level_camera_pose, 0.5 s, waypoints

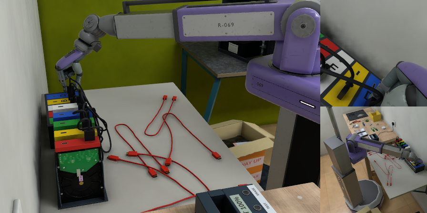R -305 498 1185, 4 100 -5, -94 2 -34, 2, tips 16 30 123, 16 63 122, 7 32 70, -8 28 64, -17 31 56. Base. Camera 604, 1 43 90, 100 -2 0
R424625546504600495406502466002t500500500i500500500m500500500r500500500l500500500 B500500500

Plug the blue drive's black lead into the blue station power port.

R424626547504600496406502466000t506547471i510452471r500501499l501500502
